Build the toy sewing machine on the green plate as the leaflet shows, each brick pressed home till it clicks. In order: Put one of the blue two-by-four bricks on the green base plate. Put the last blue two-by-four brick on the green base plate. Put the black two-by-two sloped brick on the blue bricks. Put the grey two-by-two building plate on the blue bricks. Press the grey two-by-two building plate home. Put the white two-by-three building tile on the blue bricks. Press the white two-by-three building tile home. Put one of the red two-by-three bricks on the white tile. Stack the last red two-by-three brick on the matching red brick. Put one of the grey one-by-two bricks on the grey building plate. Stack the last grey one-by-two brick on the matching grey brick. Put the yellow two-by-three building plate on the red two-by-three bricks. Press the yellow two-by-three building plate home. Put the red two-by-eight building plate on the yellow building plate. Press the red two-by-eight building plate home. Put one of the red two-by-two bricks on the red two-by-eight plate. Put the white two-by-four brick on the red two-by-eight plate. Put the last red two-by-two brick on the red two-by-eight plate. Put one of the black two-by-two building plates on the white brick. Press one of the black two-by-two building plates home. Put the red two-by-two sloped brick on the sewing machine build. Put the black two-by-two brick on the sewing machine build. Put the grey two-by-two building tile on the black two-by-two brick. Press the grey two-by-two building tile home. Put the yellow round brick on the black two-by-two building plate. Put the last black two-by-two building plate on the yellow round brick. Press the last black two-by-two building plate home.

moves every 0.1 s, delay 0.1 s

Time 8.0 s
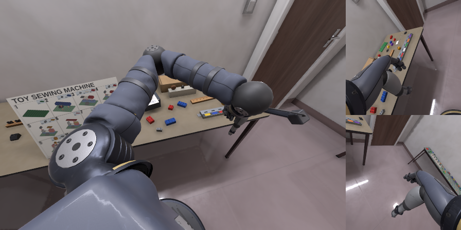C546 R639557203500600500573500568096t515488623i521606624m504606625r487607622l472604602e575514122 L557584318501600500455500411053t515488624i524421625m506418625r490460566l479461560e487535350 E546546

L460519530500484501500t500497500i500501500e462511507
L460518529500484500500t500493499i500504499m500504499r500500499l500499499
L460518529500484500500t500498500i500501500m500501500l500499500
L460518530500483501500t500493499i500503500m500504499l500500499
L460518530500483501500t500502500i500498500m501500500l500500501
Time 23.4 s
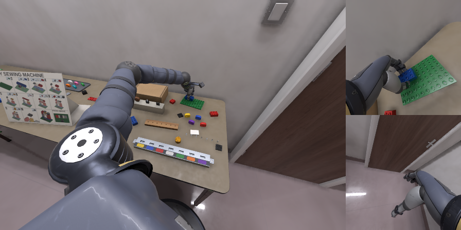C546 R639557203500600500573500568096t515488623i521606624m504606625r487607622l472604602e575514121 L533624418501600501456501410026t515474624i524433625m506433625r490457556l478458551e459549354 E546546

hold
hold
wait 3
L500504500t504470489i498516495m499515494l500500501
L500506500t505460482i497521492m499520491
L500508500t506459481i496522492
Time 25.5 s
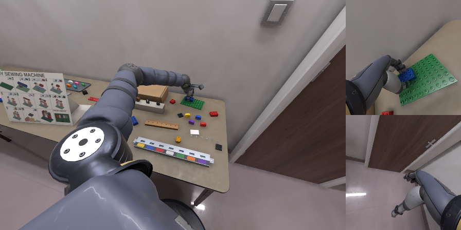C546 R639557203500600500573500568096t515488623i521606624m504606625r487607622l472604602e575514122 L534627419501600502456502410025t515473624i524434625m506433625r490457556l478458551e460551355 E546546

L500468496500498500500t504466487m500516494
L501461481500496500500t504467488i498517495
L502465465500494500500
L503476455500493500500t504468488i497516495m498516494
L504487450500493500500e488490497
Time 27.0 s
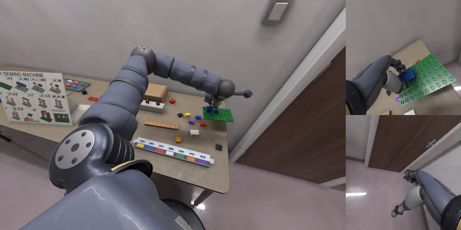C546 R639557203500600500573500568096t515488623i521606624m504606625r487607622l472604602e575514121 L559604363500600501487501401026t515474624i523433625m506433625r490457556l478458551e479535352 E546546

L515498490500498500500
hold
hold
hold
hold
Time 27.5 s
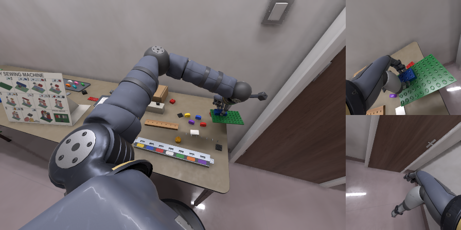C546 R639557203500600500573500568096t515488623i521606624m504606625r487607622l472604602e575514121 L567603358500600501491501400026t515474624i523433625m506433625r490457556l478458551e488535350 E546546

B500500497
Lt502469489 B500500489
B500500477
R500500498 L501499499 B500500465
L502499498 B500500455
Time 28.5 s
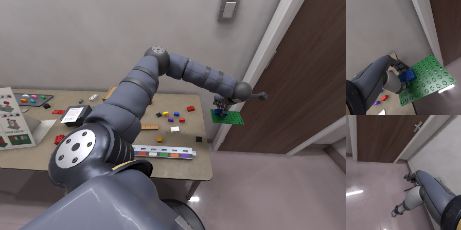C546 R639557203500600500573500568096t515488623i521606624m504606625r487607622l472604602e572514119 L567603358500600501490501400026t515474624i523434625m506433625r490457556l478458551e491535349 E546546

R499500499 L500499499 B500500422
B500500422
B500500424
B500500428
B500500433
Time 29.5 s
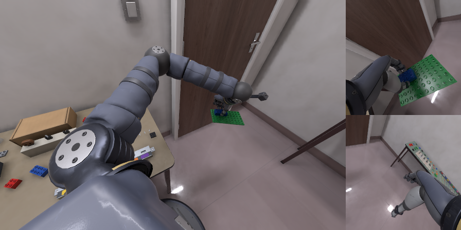C546 R639557203500600500573500568096t515488623i521606624m504606625r487607622l472604602e573514120 L567603358500600501490501400026t515474624i523434625m506433625r490457556l478458551e490535350 E546546

R500501502 L499501501 B500500488
R500500502 L498500501 B499500497
B494500501
B488500501
B481500500
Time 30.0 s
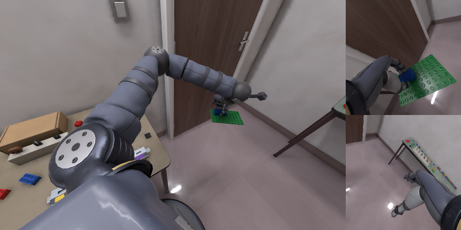C546 R639557203500600500573500568096t515488623i521606624m504606625r487607622l472604602e575514121 L566604358499600501490501400026t515474624i523434625m506433625r490457556l478458551e487535349 E546546

B475500500
B470500499
B464500499
B459500499
B454500499
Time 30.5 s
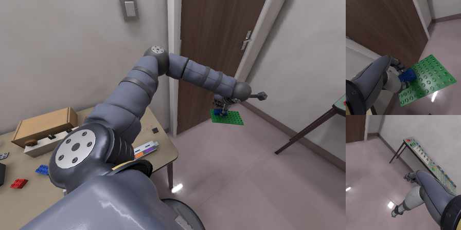C546 R639557203500600500573500568096t515488623i521606624m504606625r487607622l472604602e575514121 L566604358500600501490501400026t515474624i523434625m506433625r490457556l478458551e487535349 E546546

B450500499
B445500499
B441500499
B438500499
B435500499
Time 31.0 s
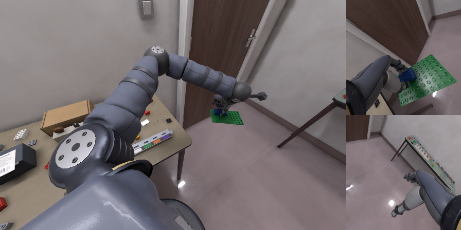C546 R639557203500600500573500568096t515488623i521606624m504606625r487607622l472604602e575514121 L566604358500600501490501400026t515474624i523434625m506433625r490457556l478458551e487535349 E546546

B432500499
B430500499
B429500499
B428500499
B427500499
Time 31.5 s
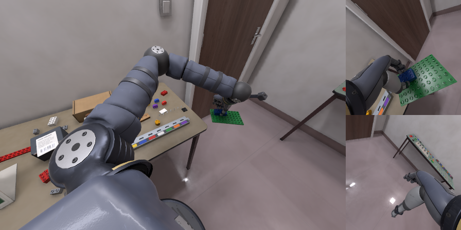C546 R639557203500600500573500568096t515488623i521606624m504606625r487607622l472604602e575514121 L567603358500600501490501400026t515474624i523434625m506433625r490457556l478458551e487535350 E546546

B427500499
B427500499
B429500499
B431500499
B433500499
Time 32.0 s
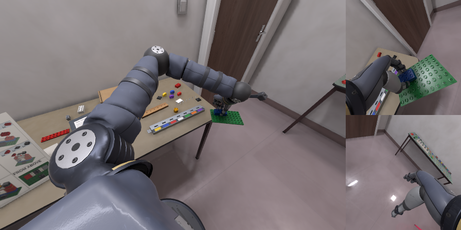C546 R639557203500600500573500568096t515488623i521606624m504606625r487607622l472604602e572514119 L567603358500600501490501400026t515474624i523434625m506433625r490457556l478458551e485535347 E546546

B435500500
B438500500
B441500499
B446500499
B450500499
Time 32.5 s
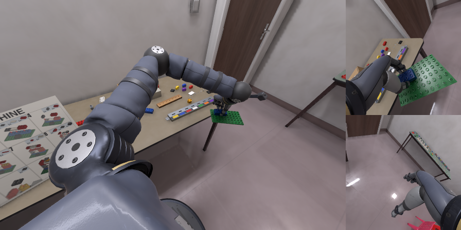C546 R639557203500600500573500568096t515488623i521606624m504606625r487607622l472604602e573514119 L567603358500600501490501400026t515474624i523434625m506433625r490457556l478458551e485535348 E546546

B455500500
B460500500
B465500500
B470500499
B476500499
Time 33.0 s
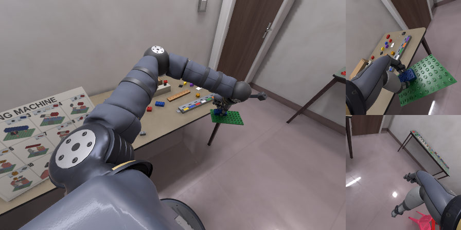C546 R639557203500600500573500568096t515488623i521606624m504606625r487607622l472604602e575514122 L567603358500600501490501400026t514474624i523434625m506433625r490457556l478458551e488535350 E546546

B483500500
B489500500
R501501501 B494500501
B498500505
B500500517
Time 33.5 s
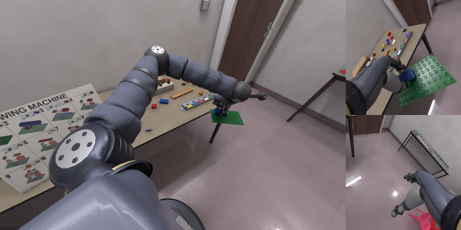C546 R639557203500600500573500568096t515488623i521606624m504606625r487607622l472604602e575514121 L567603358500600501490501400026t514474624i523434625m506433625r490457556l478458551e488535350 E546546

B501500532
R499500502 L499500501 B500500546
R499499503 L498500502 B500500557
B500500565
B500500570
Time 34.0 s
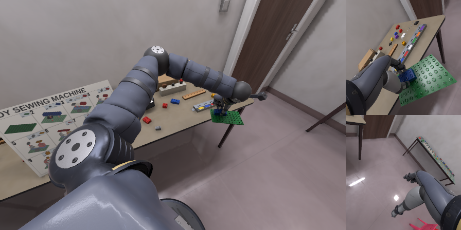C546 R639557204500600500573500568096t515488623i521606624m504606625r487607622l472604602e575514121 L566603359500600501490501400026t514474624i523434625m506433625r490457556l478458551e487535350 E546546

R500500501 L499500500t502469489m500515494 B500500572
B500500572
B500500568
B500500561
R500500499 B500500551
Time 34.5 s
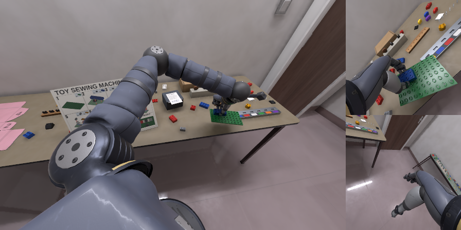C546 R639557204500600500573500568096t515488623i521606624m504606625r487607622l472604602e576514121 L566604359500600501490501400026t514474624i524434625m506433625r490457556l478458551e487535350 E546546

R500500498 L501499499 B500500539
B500500525
R500500498 L501499498 B500500510
R500500498 L502500498
hold
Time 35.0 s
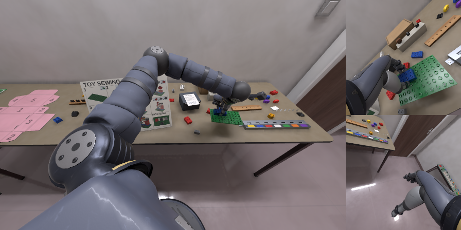C546 R639557203500600500573500568096t515488623i521606624m504606625r487607622l472604602e575514121 L566603358500600501490501400026t514474624i524434625m506433625r490457556l478458551e487535350 E546546

hold
hold
hold
hold
hold
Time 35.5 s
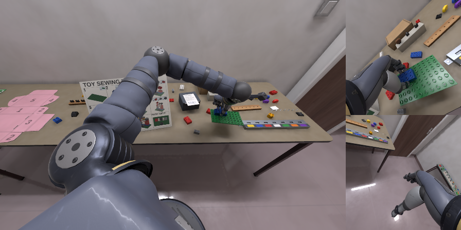C546 R639557203500600500573500568096t515488623i521606624m504606625r487607622l472604602e575514121 L567604358500600501490501400026t514474624i524434625m506433625r490457556l478458551e488535350 E546546

L495513501500499500500
L490527502499498500500t504469489
L490534502499497500500
L492533501499497499500
L495526500e500511501
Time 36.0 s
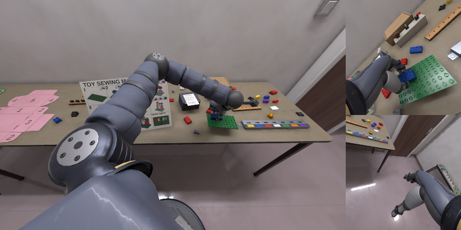C546 R639557203500600500573500568096t515488623i521606624m504606625r487607622l472604602e575514121 L563615359500600500494500400026t514474624i524434625m506433625r490457556l478458551e487540350 E546546

L498519500e502507500
L500514500e505505499
L500512500e504505499
L500509500e501505500
L500507500
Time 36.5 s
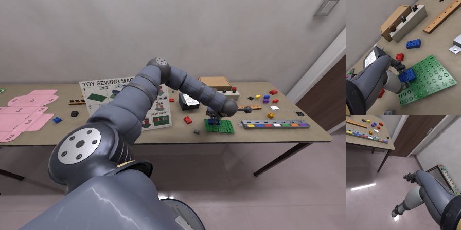C546 R639556203500600500573500568096t515488623i521606624m504606625r487607622l472604602e575514121 L562624359500600500494500400026t514474624i524434625m506433625r490457556l478458551e488544351 E546546

L500505500
L499505500
L500502500
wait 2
L500500500
Lt503475492i498512496m500511495
L500500500t501492498i499504499m500504499
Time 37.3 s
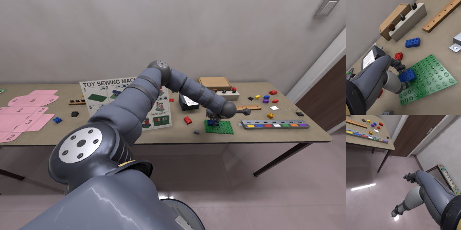C546 R639557203500600500573500568096t515488623i521606624m504606625r487607622l472604602e575514121 L563626359500600500494500400026t514475624i523434625m507433625r490457556l478458551e488547351 E546546

Lt500501500i500499500m500499500
Lt500502500i500498500m500498500
Lt500502500i500497500m500497500
Lt500503500i500496500m500496500
Lt500506500i500494500m500494500r500501502l501502502
Lt501504500i500496500m500496500r500502506l501503503
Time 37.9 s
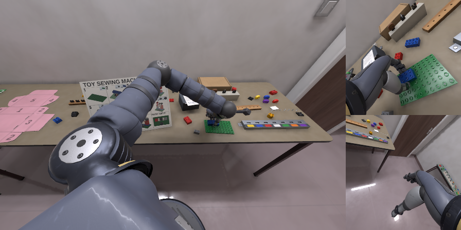C546 R639557203500600500573500568096t515488623i521606624m504606625r487607622l472604602e575514121 L563626359500600500494500400033t514478624i523430625m507430625r490457556l478458551e488547351 E546546

Lt501501500r500501504l500502505
hold
L500497500t500503500i500496500m500496500r500500502
L500486500500501500500t500503500l501500502
L501474502500503500500r500500502
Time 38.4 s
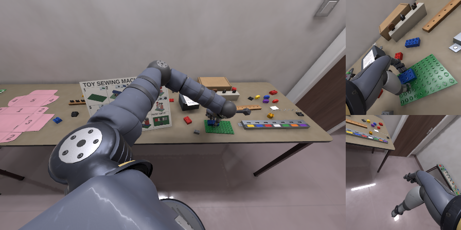C546 R639557203500600500573500568096t515488623i521606624m504606625r487607622l472604602e575514121 L563626359500600500494500400042t515482625i523425625m507425625r490459561l478461556e488547351 E546546

L505470508500508500500r500500502l501500502
L511472515500514500500r500500502l500500502e491485501
L516481523500516501500r500500502e495489500
L520488528500517500500e499497500
L521494529500517500500r500501501e501502500
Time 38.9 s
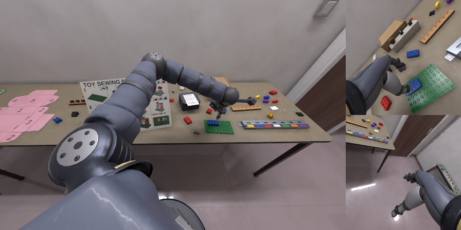C546 R639557203500600500573500568096t515488623i521606624m504606625r487607622l472604602e575514121 L567613365500600500476500403047t515484624i523422625m507422625r490459565l479461559e484540351 E546546

L521497529501516500500e505504499
L522500529501516499500e508504498
L522501529500517499500
L520503528500516499500
L518506525500515499500
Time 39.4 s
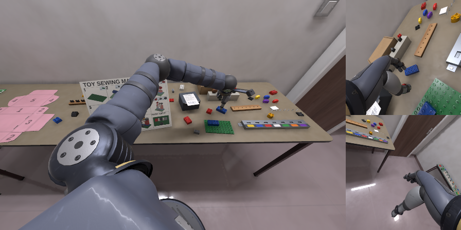C546 R639557203500600500573500568096t515488623i521606624m504606625r487607622l472604602e575514121 L579611381500600500447500415047t515484624i523422625m507422625r490460566l478461559e488542350 E546546

L513510517500511500500
L507512508500506500500
L502509502
hold
hold
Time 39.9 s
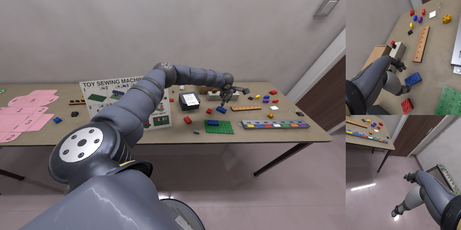C546 R639557203500600500573500568096t515488623i521606624m504606625r487607622l472604602e575514121 L585615389499600499434499425047t515484624i523422625m507422625r490460566l478461559e493548349 E546546

hold
hold
L500511500
L499521500
L500523500
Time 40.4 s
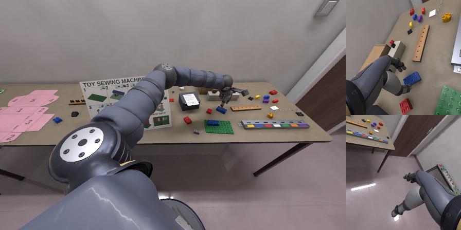C546 R639557203500600500573500568096t515488623i521606624m504606625r487607622l472604602e575514122 L585619389500600500434499425047t515484624i523422625m507422625r490460566l478461559e493549349 E546546

L500519501
L500515500e503504498
L499512500
L500506500
hold
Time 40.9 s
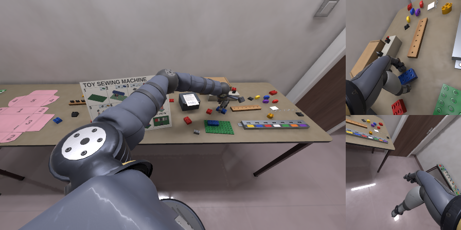C546 R639557203500600500573500568096t515488623i521606624m504606625r487607622l472604602e575514121 L585628389500600500434499425047t515484624i523422625m507422625r490460566l478461559e495554348 E546546

hold
Lt500495500i500504500m500504500
Li500505500m500505500
Lt500495500i500505500m500505500
Lt500495500i500505500m500505500
Lt500496500i500505500m500505500
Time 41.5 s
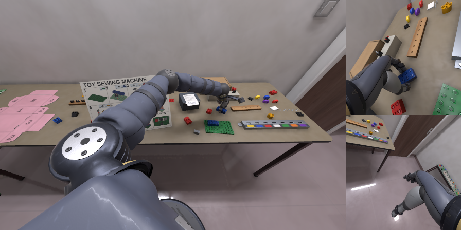C546 R639557203500600500573500568096t515488623i521606624m504606625r487607622l472604602e575514121 L585628389500600500434500425038t515480625i523427625m507427625r490460566l478461559e495554348 E546546

Lt500496500i500505500m500505500
Lt500495500i500505500m500505500
Lt500500499i500501500m500505500
Lt500495499i500502499m499502499
Lt501486497i499505499m499504498r500500498l500499498
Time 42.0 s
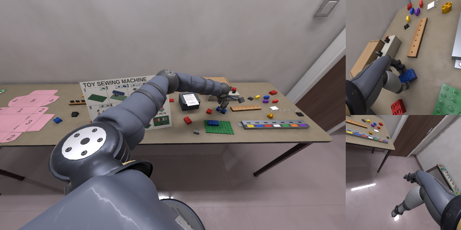C546 R639557203500600500573500568096t515488623i521606624m504606625r487607622l472604602e575515121 L585628389500600500434500425029t515477625i524433626m507433626r490460566l478461559e495554348 E546546

Lt502478495i499509498m499507497r500500497l501500497
Lt502479494i499510497m500509496r500500497l501499497
Lt502480494i499512497m500511496r500500497l501499498
Lr500500497l501500498
Lr500500497l500500498
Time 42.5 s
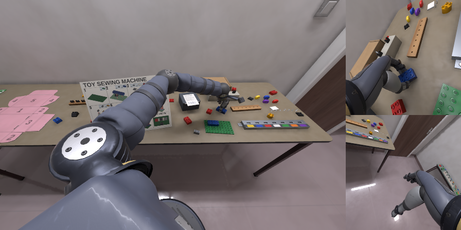C546 R639557203500600500573500568096t515488623i521606624m504606625r487607622l472604602e575514121 L585628389500600500434500425026t515474624i524433625m506433625r490460562l479460556e495554348 E546546

Lm499510497r500500497l500500498
hold
L500498500t502479494r500499497l500499498
L500486500500499500500
L499473499500497500500
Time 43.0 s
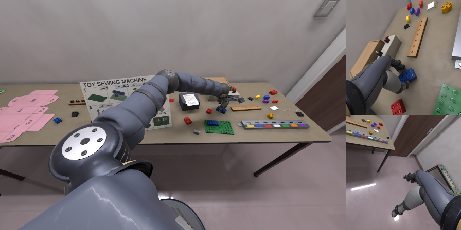C546 R639557203500600500573500568096t515488623i521606624m504606625r487607622l472604602e575514121 L585628389500600500434500425026t515474624i524433626m506433625r490460559l479460553e495554348 E546546

L498468494501491500500r500499499l500499499
L497471486500486500500
L496478478500484500500
L495486472500483500500r499499499e502482498
L494492469500483500500
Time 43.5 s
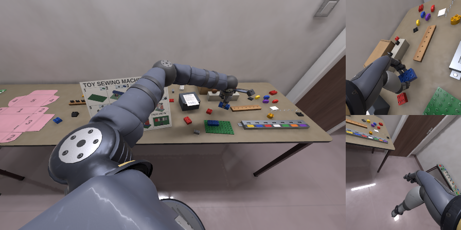C546 R639557203500600500573500568096t515488623i521606624m504606625r487607622l472604602e575514121 L584613383500600500449500414026t515474624i524433626m506433625r490458556l478458551e493545349 E546546

L494496467500483501500
L494500466499483501500
L494504467499483500500
L494509470500484500500
L495514474500485501500
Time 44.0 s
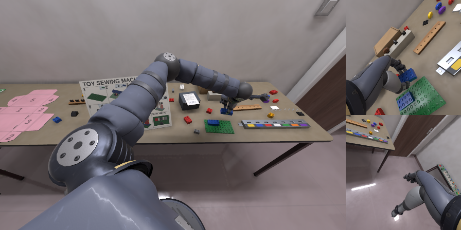C546 R639556203500600500573500568096t515488623i521606624m504606625r487607622l472604602e575514121 L580611365501600500479500402026t515474624i524433626m506433625r490458556l478458551e496540347 E546546

L497516483499490501500
L499516493
L500510499500499500500
hold
hold
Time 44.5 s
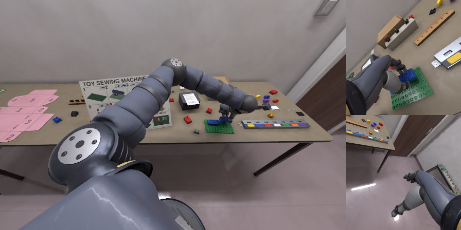C546 R639556203500600500573500568096t515488623i521606624m504606625r487607622l472604602e575514121 L578618358500600500494500400026t515474624i524433626m506433625r490458556l478458551e501543345 E546546

hold
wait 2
L500501500500502500500
L500503499501503500500e500497500
L499507499
L498510499
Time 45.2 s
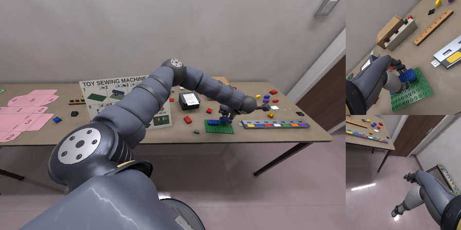C546 R639556203500600500573500568096t515488623i521606624m504606625r487607622l472604602e575514121 L578619358500600501492501400026t515474624i524433626m506433625r490458556l478458551e501544346 E546546

L499512500
L500511500t501479494m500510496r500499500
L500509500
L500505500
hold
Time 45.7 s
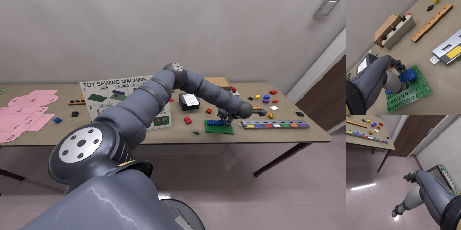C546 R639557203500600500573500568096t515488623i521606624m504606625r487607622l472604602e575514121 L578625358500600501492501400026t515475624i524433626m506433625r490457556l478458551e502547345 E546546

hold
L500501500
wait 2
L500504500t503469489i498517495m499515494
L500506500t505459482i497522492m499520491
L500508500t505458481
L500510500500501500500t505458480i497523491m499520491
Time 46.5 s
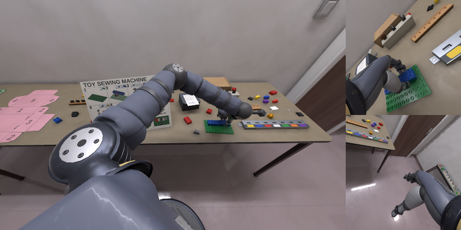C546 R639557203500600500573500568096t515488623i521606624m504606625r487607622l472604602e575515122 L578626358500600501492501400025t514474624i524434625m506434625r490457556l478458551e502548346 E546546

L500512500
L499515500
L500517500t506458480i496522492
L499517500
L499516500
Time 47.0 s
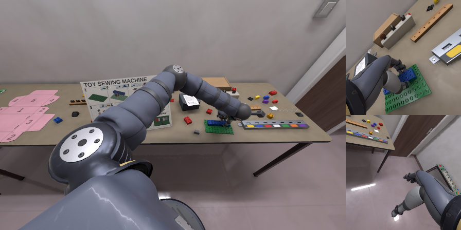C546 R639557203500600500573500568096t515488623i521606624m504606625r487607622l472604602e576515122 L579627358501600502491502400025t514474624i524434625m506434624r490457556l478458551e503549346 E546546

L499516500499500501500
hold
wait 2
L499507500
L500500500t504467488i498517495m500516494
L500500500t501488497i499506498m500506498e502495499
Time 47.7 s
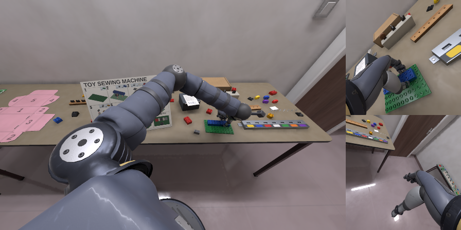C546 R639557203500600500573500568096t515488623i521606624m504606625r487607622l472604602e575514122 L578627358501600502491502400025t514474624i523434625m506434625r490457556l478458551e502549346 E546546

L500500500t500501500i500499500m500499500e502496499
Lt500502500i500498500m499498500
Lt500503500i500497500m500497500
Lt500503500i500496500m500497500
Lt500505500i500494500m500494500r500502503l501502502
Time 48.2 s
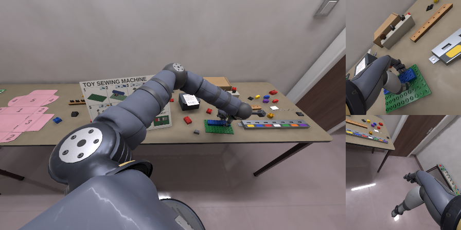C546 R639557203500600500573500568096t515488623i521606624m504606625r487607622l472604602e575514121 L578626358500600501491501400032t514478624i523431625m506431625r490457556l478458551e502547345 E546546

Lt501503500i500496500m500496500r500503504l500501502
Lr500502506l500502505
Ll500500504
L500498500t500503500i500496500m500496500l501500502
L500486500r500500502l501500502
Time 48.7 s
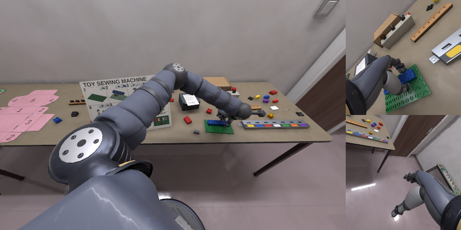C546 R639557203500600500573500568096t515488623i521606624m504606625r487607622l472604602e575514121 L578626358500600501491501400040t515481624i523426625m506426625r490460562l478460556e502547345 E546546

L500472501r500500502l500500502
L503462504500498500500r500500502
L507457507499497500500r500500502l500500501e502478497
L510456508499497501500
L510455509500497500500
